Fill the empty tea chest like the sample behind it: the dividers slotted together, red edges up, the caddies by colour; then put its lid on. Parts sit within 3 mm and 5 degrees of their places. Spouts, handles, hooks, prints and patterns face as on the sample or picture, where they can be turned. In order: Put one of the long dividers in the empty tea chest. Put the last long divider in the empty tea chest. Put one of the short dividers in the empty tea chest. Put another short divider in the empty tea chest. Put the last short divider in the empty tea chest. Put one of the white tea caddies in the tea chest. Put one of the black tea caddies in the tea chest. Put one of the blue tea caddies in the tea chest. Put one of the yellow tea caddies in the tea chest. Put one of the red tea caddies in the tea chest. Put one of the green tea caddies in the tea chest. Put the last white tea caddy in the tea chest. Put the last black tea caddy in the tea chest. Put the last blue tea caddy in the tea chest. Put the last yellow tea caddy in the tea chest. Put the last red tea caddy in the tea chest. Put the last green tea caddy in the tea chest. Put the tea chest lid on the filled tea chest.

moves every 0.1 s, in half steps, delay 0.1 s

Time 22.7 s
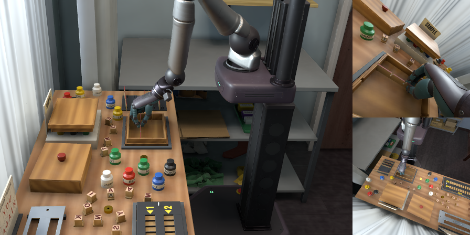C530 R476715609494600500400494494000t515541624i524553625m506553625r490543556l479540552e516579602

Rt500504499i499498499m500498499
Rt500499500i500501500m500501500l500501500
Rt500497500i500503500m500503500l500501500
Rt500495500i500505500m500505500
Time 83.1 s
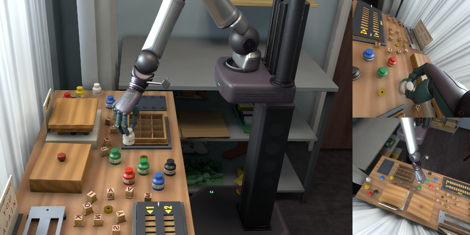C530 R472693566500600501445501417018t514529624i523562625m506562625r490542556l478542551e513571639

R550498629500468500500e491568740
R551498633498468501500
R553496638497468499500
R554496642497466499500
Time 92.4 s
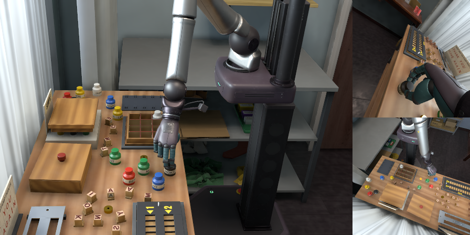C530 R507710542500600500482500402021t515528625i524564626m506565626r490540566l478539560e515578605

Rt500503499i500497499m500498499
Rt501511497i499496498m500497498r500500498l501501498
Rt501518495i499494497m500495497r500500497
Rt502519494i499492497m500493497r500500497l501500497
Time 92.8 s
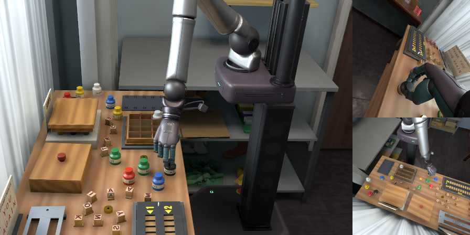C530 R507710542500600500482500402019t515528624i524562625m506563625r490540565l479539559e515578605

Rt501517495i498491497r500500497l500500497
R503496501m499492497r500500497
R503480501r500500497l500500498
R502462506500504500500t502516495r500500497l501501498
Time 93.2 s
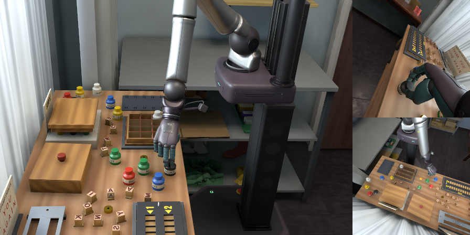C530 R507710542500600500482500402018t515530624i523563625m506563625r490540561l479540555e515577606

R498438521500514500500
R494424542500528500500r500501497l500501498
R489428564500540500500
R487444584500548500500
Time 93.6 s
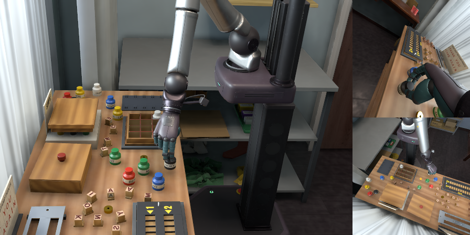C530 R506701545500600500474500403018t515530624i523563625m506563625r490540558l479541553e523569611

R484464595500552500500r500501499l500501499
R482480602501554502500
R481488605501554502500
R482494607501554502500t501516495r499501499l500500499
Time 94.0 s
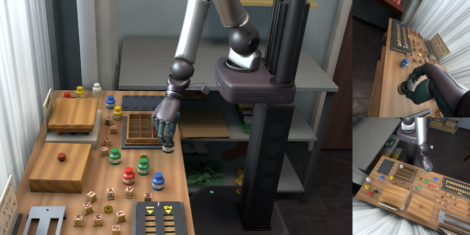C530 R503696559501600500449500414018t515530624i523563625m506563625r490541557l478542552e534561611

R482496609500552500500
R482498609500552500500
R482498609500552500500
R482498607501554502500
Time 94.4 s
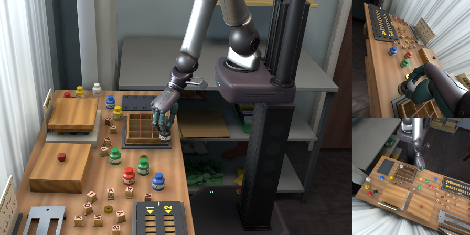C530 R500695575500600499428500431018t515530624i523563625m506563625r490542556l478542551e538559612

R482500607501554502500
R482500607501554502500
R482500607502554499500
R482498609502552499500
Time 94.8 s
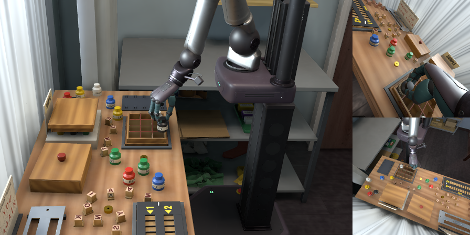C530 R497695591500600499411499454018t515530624i523563625m506563625r490542556l478542551e540558613

R484500606502550499500
R486506599500546500500
R489516577500536500500e474514490
R493524551e464522480
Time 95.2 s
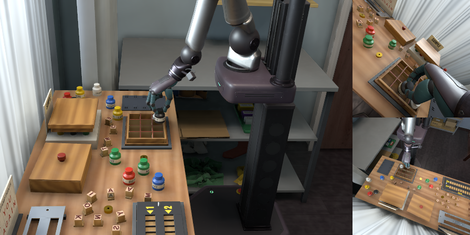C530 R494696607500600500402500479018t515530624i523563625m506563625r490542556l478542551e538558614

R496522527e472520479
R499514511501504502500e481514487
hold
hold
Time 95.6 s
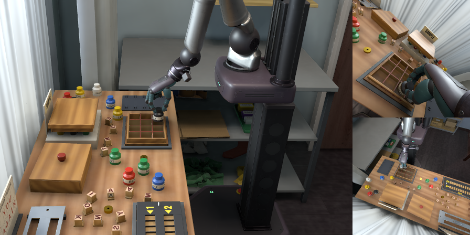C530 R494699611500600500401500486018t515530624i523563625m506563625r490542556l478542551e534561611

hold
hold
R501502504
R499506504500502500500
R499512504
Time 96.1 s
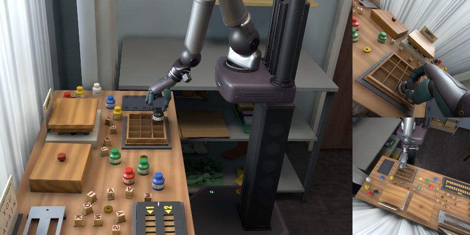C530 R494699611500600500401500486018t515530624i523563625m506563625r490542556l478542551e534561611

R499518504
R501524504
R503530503
R503534501
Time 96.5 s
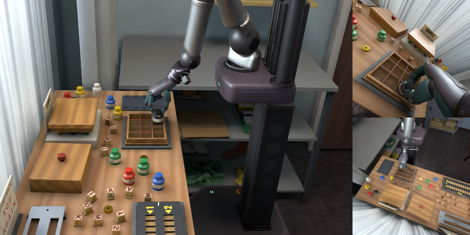C530 R493702612500600500401500487018t515530624i523563625m506563625r490542556l478542551e530565609

R503536501
R503530501
R501522502
R501512502
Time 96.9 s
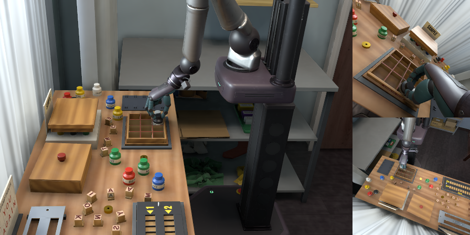C530 R493707612500600500401500487018t515530624i523563625m506563625r490542556l478542551e524570606

R501506502
hold
hold
hold
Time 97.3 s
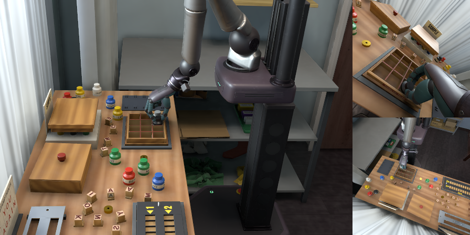C530 R493709611500600500401500487018t515529624i523563625m506563625r490543556l478542551e523571606

Rt500512497i499493498m500494498r500501500
Rt500504499i500498499m500498499
Rt500499500i500501500m500501500r500499500
Rt500497500i500503500m500503500r500499500
Rt500495500i500505500m500505500
Rt500495500i500507500m500507500r500499504l501499504
Rt500497500i500504500m500505500l500499503
